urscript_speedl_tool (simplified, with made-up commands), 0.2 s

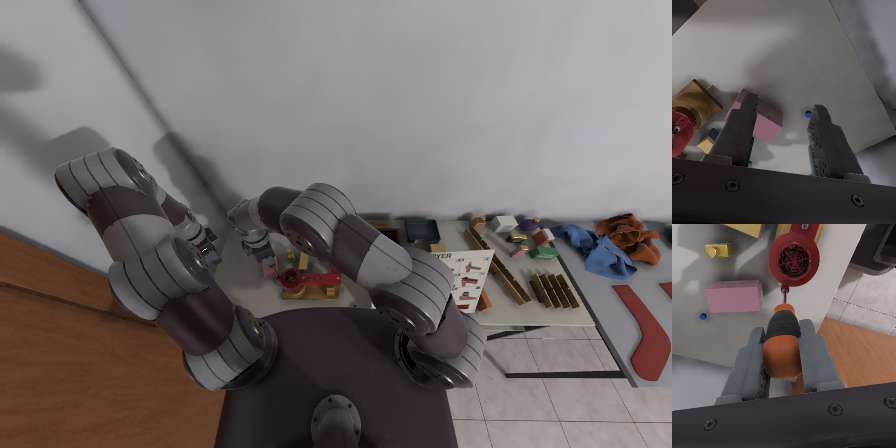R -212 658 316, -1 100 1, 45 2 -89, 29. L -420 712 349, 1 100 -1, -68 1 74, 46. Base. Head 0 56. Camera 1729, 0 83 56, 100 0 0

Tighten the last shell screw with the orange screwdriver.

right: speedl(in_tool([-0.001, 0.011, 0.004, -0.02, 0.02, 2.08]), a=5)
right: rq_move(207)
left: speedl(in_tool([0.000, 0.000, 0.000, 0.00, 0.00, 0.00]), a=5)
left: rq_move(130)
set_base([0.000, 0.000, 0.00])
set_head([0.00, 0.00])
